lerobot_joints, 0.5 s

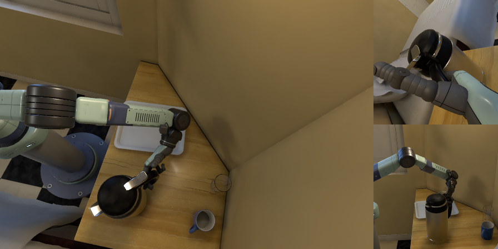R joints -45 67 25 61 100 -103 56, 536 385 239, 94 -28 -18, -33 -86 -38, 56, tips 121 12 51, 21 78 116, 4 88 119, -19 122 116, -22 36 55. Camera 613 348 983, -27 30 -92, 55 83 11
{"j1.pos": -44.6, "j2.pos": 66.9, "j3.pos": 24.8, "j4.pos": 60.5, "j5.pos": 100.1, "j6.pos": -103.5, "j7.pos": 55.5, "grip.pos": 58, "thumb_x.pos": 121.1, "thumb_y.pos": 12.1, "thumb_z.pos": 50.7, "index_x.pos": 21.5, "index_y.pos": 78.5, "index_z.pos": 116.0, "middle_x.pos": 4.2, "middle_y.pos": 88.0, "middle_z.pos": 119.2, "ring_x.pos": -19.0, "ring_y.pos": 122.3, "ring_z.pos": 116.0, "little_x.pos": -21.7, "little_y.pos": 36.2, "little_z.pos": 54.6}

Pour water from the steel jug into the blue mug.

{"j1.pos": -41.4, "j2.pos": 63.9, "j3.pos": 29.0, "j4.pos": 62.0, "j5.pos": 107.2, "j6.pos": -103.0, "j7.pos": 62.3, "grip.pos": 58, "thumb_x.pos": 121.1, "thumb_y.pos": 13.1, "thumb_z.pos": 51.7, "index_x.pos": 20.7, "index_y.pos": 76.5, "index_z.pos": 119.9, "middle_x.pos": 4.2, "middle_y.pos": 89.7, "middle_z.pos": 122.4, "ring_x.pos": -18.4, "ring_y.pos": 122.3, "ring_z.pos": 115.6, "little_x.pos": -23.7, "little_y.pos": 36.2, "little_z.pos": 53.6}
